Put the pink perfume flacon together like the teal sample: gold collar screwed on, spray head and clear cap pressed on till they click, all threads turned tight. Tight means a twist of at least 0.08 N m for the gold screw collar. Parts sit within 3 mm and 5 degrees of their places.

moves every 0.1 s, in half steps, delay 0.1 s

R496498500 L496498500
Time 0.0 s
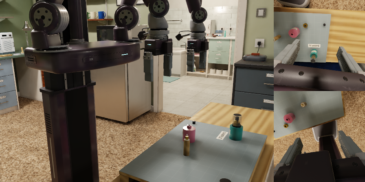C515 R517549472500600500432500427094e474437476 L564556540499600500567501574094e534435544

B500500502
R498498500 B499500508
B498499516
B497499524
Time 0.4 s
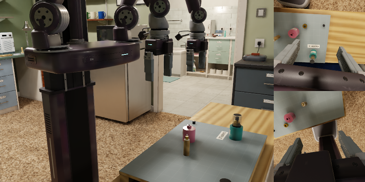C515 R518549474500600500434500425094e475437476 L564556543499600500565501576094e533435546

B496499532
B495499540
B494498547
B493498553
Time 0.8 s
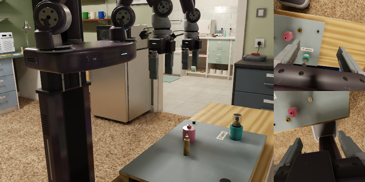C515 R522549484500600500443500418094e478437481 L559556558499600500556501583094e528435557

B492498558
B491497564
B491497569
B491497573
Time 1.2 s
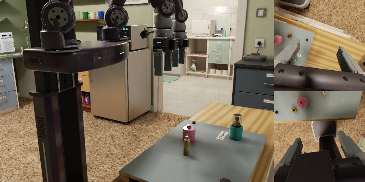C515 R524549501500600500461500408094e483437490 L546556580499600499538501592094e516435574

B490497576
B490496579
B490496580
B490497581
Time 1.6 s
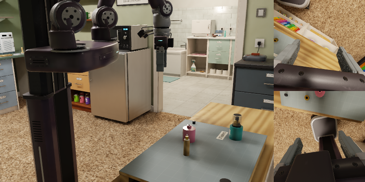C515 R524549522500600500484500401094e486437501 L526556604499600499515501599094e498435591

B489497582
B489496581
B490496579
B491497576
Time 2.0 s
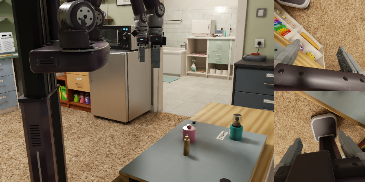C515 R517549543500600500509500400094e486437513 L499556623499600499490501599094e476435603

B491497573
B491497569
B491498564
B492498559
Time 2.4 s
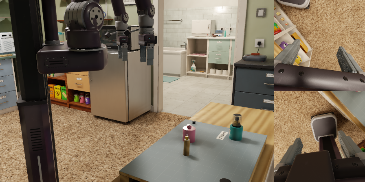C515 R508549559500600500530500405094e483437523 L473556633500600499469501595094e454435609

B493498553
B494498547
B495498540
B496498533
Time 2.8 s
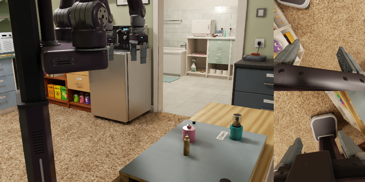C515 R500549569500600500544500410094e481437530 L454556637500600499455501589094e439435610

B497499525
L500498498 B498500517
B499500509
hold
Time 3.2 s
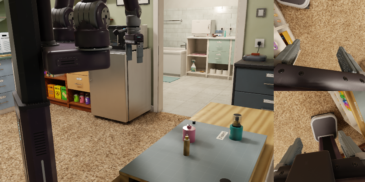C515 R496549572500600500549500413094e479437532 L446556638500600499450501587094e433435610

hold
hold
hold
hold
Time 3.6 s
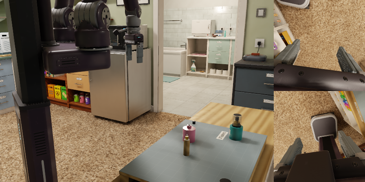C515 R496549572500600500549500413094e479437532 L447556638500600499450501587094e433435610

hold
R500506496e500508500 L500506496e500508500
R500520496e500522500 L500518496e500520500
R500532498e500534500 L500532498e500534500
R500542498e500542502 L500542498e500544504
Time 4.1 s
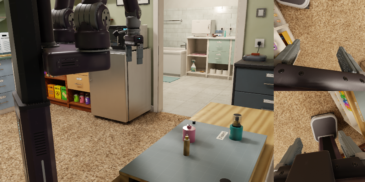C515 R496552572500600500549500413094e479441532 L447559638500600499450501587094e433440611

R498550496e502546506 L500548498e502548506
R498548498e502544504 L500546498e502546504
R500540498e500542500 L498540496e500542500
R500538496e500542498 L498538496e500540500
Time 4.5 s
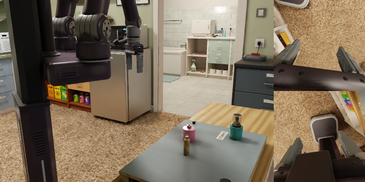C515 R496563572500600500549500413094e480451533 L447570638500600499450501587094e434450612

R500538496e500540498 L500536498e500540500
R500538498e500540500 L500538498e500542500
R498540498e500542502 L500540498e500542500
R498540496e500542500 L500538498e500542500
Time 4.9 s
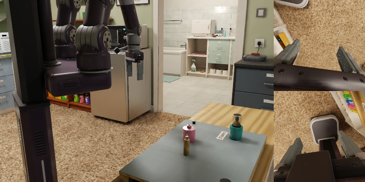C515 R496572572500600500549500413094e480461533 L447579638500600499450501587094e434459612

R500536496e500538498 L500534496e498538496
R500526496e498534494 L498526496e496532492
R500512498e498520494 L498512498e496518494
hold
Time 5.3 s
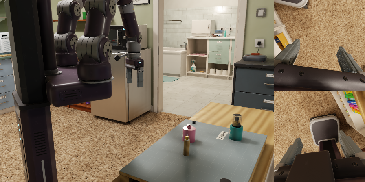C515 R496579572500600500549500413094e479468532 L447586638500600499450501587094e433466610

hold
hold
hold
R505502482500500500460 L510502506504506498478
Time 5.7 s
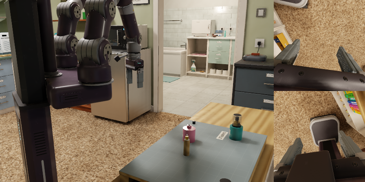C515 R496579572500600500549500413094e479467532 L447586638500600499450501587094e433466610

R514504463500500500460 L523504519510512496500
R523506445500500500460 L542508536520522493500
R530508426 L563510551527534489500
R536508418 L585510562535544486500
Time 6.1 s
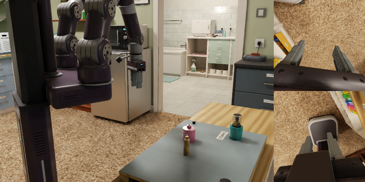C515 R500580563500600500549500413036e483466527 L454588644504600509462493592072e437469612

R538510414 L599506567541548484500
R538510412 L609500565545550484500e541526512
R536510412 L613494557547550486500e543528510
R536510412 L616486546549550486500e544530504
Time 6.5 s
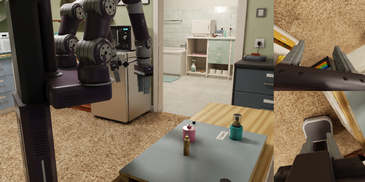C515 R509583545499600500549501413036e489464518 L476590659523592533495467594072e446475615

R538510412 L618480534549548486500e542534502
R538510414 L617474522551546485500
R538510412 L617468514553546487500
R538510412 L614464502553544487500
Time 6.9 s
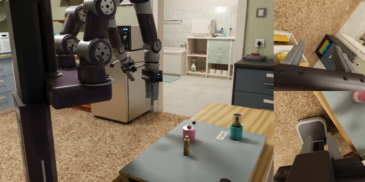C515 R517585526499600501549501413036e495464509 L502586667546572552521434572072e456482614

R538510412 L612462489553544487500
R538510414 L604476465550548496500
R538512414 L595492441544552504500
R538512414498498498500 L586500426542556506500
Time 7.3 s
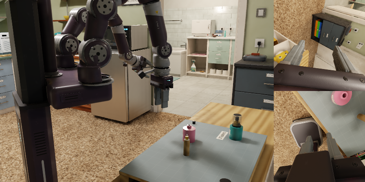C515 R526588507499600501549501413036e502466498 L526581662568550554538413533072e464490611

R538510414 L580504418540556506500
R538510412 L572506410538558504500
R538510414 L563508401538558504500
R536512418 L557508395538558502500
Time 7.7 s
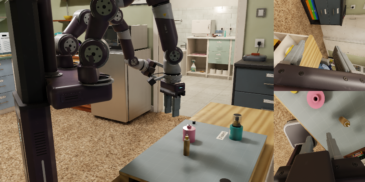C515 R535591488500600501550501413036e508470486 L543582644585540535546412487072e471496607

R534514424 L551508391538560500500
R525516443 L540512386538560498500
R514518465 L530514384538558496500
R505512484 L521514393534552494500
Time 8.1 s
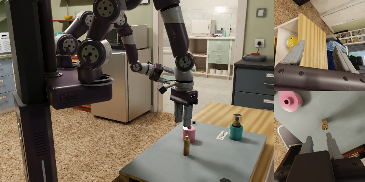C515 R541594474500600501550501413036e513474478 L554585619594534506531423445072e475502603

L512512409526544495500
L503508436518532495500
L500504460512520495500
L499500480506510498500
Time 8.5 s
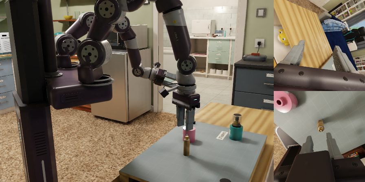C515 R542595473500600500550500413036e513475478 L556587602594532485510434426072e478505600

L498500494500504500500
hold
hold
hold
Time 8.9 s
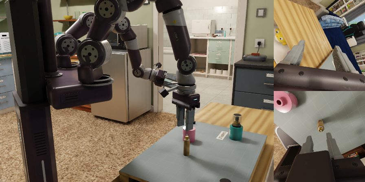C515 R542595473500600500550500413036e513475478 L557588601593531483508435425072e478505600

hold
R498496500 L496496500
hold
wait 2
R500502500 L497502472508514498500
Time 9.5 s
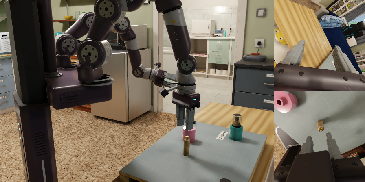C515 R542595473500600500550500413036e513474478 L556587601593532483508435425072e478505600

R502508500 L495508438518530493500
R504514500 L491516406525544489500
R504520498 L484520385529554487500
R504522498 L474522379531558482500
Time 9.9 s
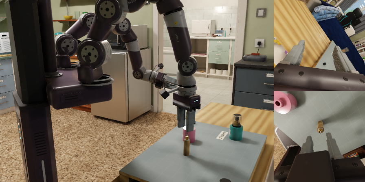C515 R543598473500600500550500413036e515477478 L555590585588530464484447417072e480509596

R504524500 L462524380531560480500
R502520502 L452524382527560479500
R498516500 L444526383525560477500e519528471
R498510500 L438524385523560471500e521528469
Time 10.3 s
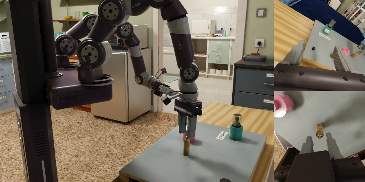C515 R544603472500600500550500413036e518481477 L547596559570530435442471424072e484514590

R498508500 L437520391518556467500
R498508500 L447512408513546469500
R498506500500500500472 L461506434507534476500
L476502463503518486500
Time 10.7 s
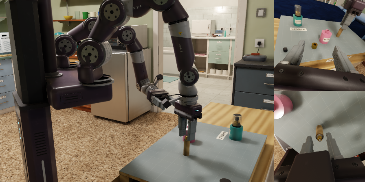C515 R544606472500600500550500413034e519483477 L535600537548526416414496449072e486519582

L489498489500506494500
hold
hold
hold
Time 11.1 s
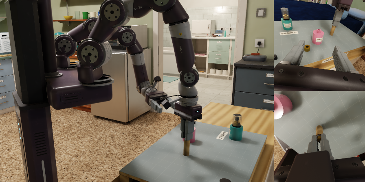C515 R544606472500600500550500413011e519483477 L533600534545524414411500454072e486520582

R498480500
R498460500
R498446502 L498498500
R498436502
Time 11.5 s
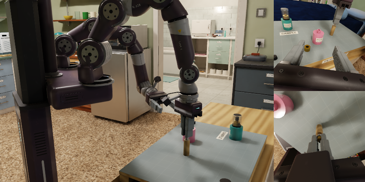C515 R544600472500600500550500413011e515478478 L534600534545524414411500454072e486520582

R498426500
R498424504
R507436530
R515454559
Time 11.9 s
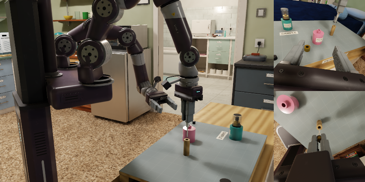C515 R544585474500600500549500413011e507467481 L534600534545524414411500454072e486520582

R522476581
R525494593502500500500
R524512591
R520524581
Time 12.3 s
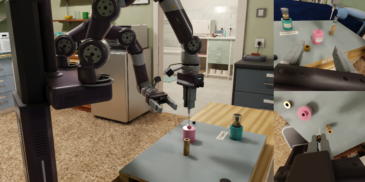C515 R549581491500600500549500413011e508468491 L534600534545524414411500454072e486520581

R513528559
R508528538
R503516518
hold
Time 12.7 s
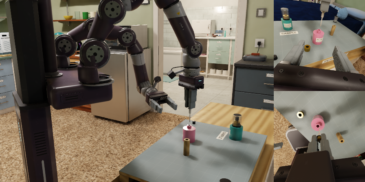C515 R552587503500600500549500413011e513473496 L534600534545524414411500454072e486520581

hold
hold
hold
R498512502
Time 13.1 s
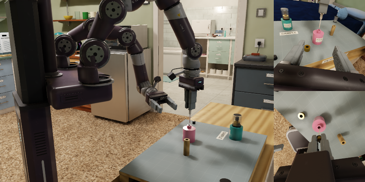C515 R552587503500600500549500413011e513473496 L534600534545524414411500454072e486520581

R496526504
R496540502
R498550500
R498548500
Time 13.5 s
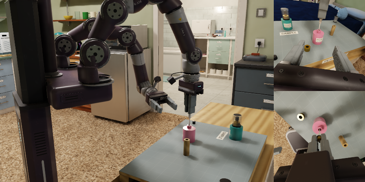C515 R552594503500600500549500413011e518479497 L534600534545524414411500454072e486520581

R498540500
R496530502
R496522500
R496512500
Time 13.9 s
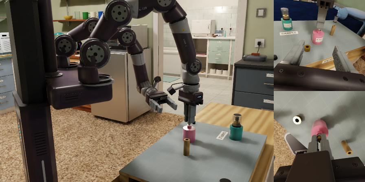C515 R552603503500600500549500413011e521484498 L534600534545524414411500454072e486520581

hold
hold
R498498500
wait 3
R498498500500500500513
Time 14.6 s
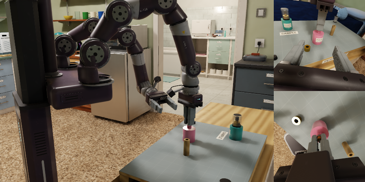C515 R552604503500600500549500413011e521484498 L534600534545524414411500454072e486520581

hold
hold
hold
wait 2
R498486502500498500526
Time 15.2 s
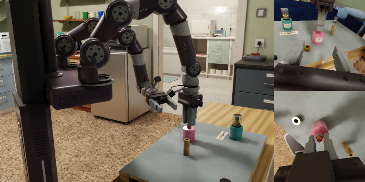C515 R552604503500600500549501413024e521484498 L534600534545524414411500454072e486520581

R498476502500494500500
R498466508500476500500
R499464516500458500500
R500474540500446500500
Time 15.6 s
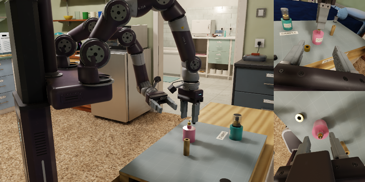C515 R552598505500600501564500423050e518480499 L534600534545524414411500454072e486520581

R501492562500438500500
R501520564500436500500
R501544554500436500500
R500556538500438498500
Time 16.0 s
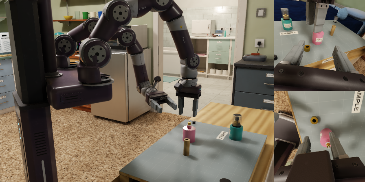C515 R553602518499600500593501462050e520484507 L534600534545524414411500454072e486520581

R499556526502440498500
R499544518502452500500
R499528512500466500500
R498514506500482498500
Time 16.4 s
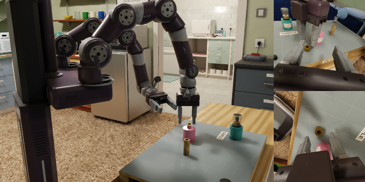C515 R553612522499600500600501499050e523492511 L534600534545524414411500454072e486520581

hold
hold
hold
R496510500
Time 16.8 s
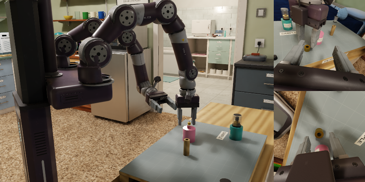C515 R553612523500600500600500501050e523493511 L534600534545524414411500454072e486520581

R496524500
R498530500
R498530500
R498524500
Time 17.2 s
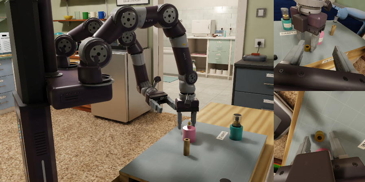C515 R553619523500600500600500501050e525498512 L534600534545524414411500454072e486520581

R498516500
R498508500
hold
hold
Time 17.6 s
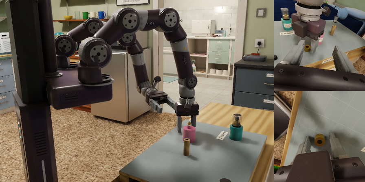C515 R553622523500600500600500501050e526500513 L534600534545524414411500454072e486520581

R498496500500500500460
R498498500500500500460
R498498500500500500468
hold
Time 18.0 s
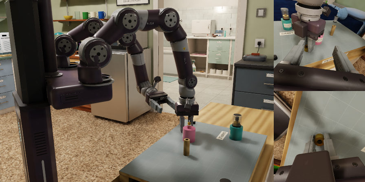C515 R553621523500600500600500501024e526500513 L534600534545524414411500454072e486520581

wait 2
R498488500
R498476500500496500500
R498462500500482500500
R500450502500466500500
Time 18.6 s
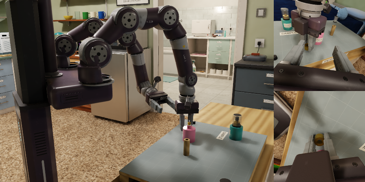C515 R553617523500600500600500507024e525496512 L534600534545524414411500454072e486520581

R498438500500452500500
R498428498500442500500 L500498498
R498428492500438500500 L505502488
R497438480500438500500 L513508475
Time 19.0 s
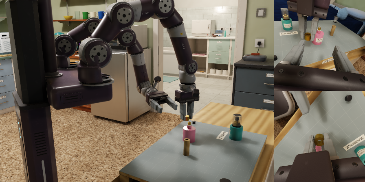C515 R553602522501600501588499547024e519485509 L534600533545524414411500454072e486520580

R496462456500440500500 L518510463
R497484436498440500500 L522512457
R497494434498440500500 L524514455
R493498442498442500500 L524512455
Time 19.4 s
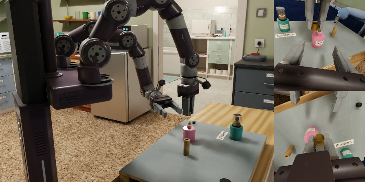C515 R552597510500600501557499582024e517480501 L539603524545524414411500454072e488525573

R496498456498454500500 L522512455
R497498472498470500500 L522512457
R497504486500486500500 L520510463
R498508496 L517506471
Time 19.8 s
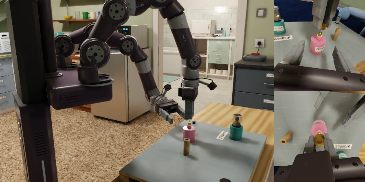C515 R552598503500600501535499594024e518480497 L545607514545524414411500454072e489530567

R498506500 L507502484
hold
hold
hold
hold
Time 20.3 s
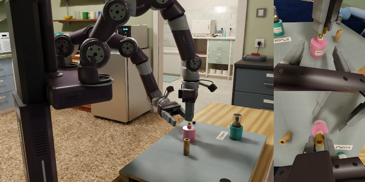C515 R552599503500600501535499594024e518480497 L546607512545524414411500454072e489531565

L504510490
L509520478
L513524469
L514526467
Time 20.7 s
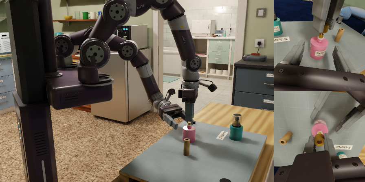C515 R552599503500600501535499594024e518480497 L548611508545524414411500454072e489536562

L516522467
L515518469
L511512475
L507506484
